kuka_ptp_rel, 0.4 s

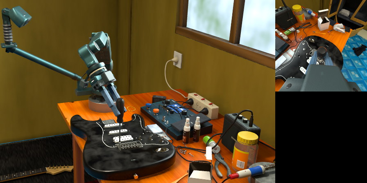R joints 23 44 47 35 66 -59, 458 -97 897, 57 33 -75, 49 -87 -1, 23. Camera 1474 -485 1359, -86 38 -34, 40 92 3

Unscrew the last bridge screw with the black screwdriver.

PTP_REL {A1 -7.50, A2 -12.99, A3 22.84, A4 -10.92, A5 -22.22, A6 23.03}
GRIP(0.0)
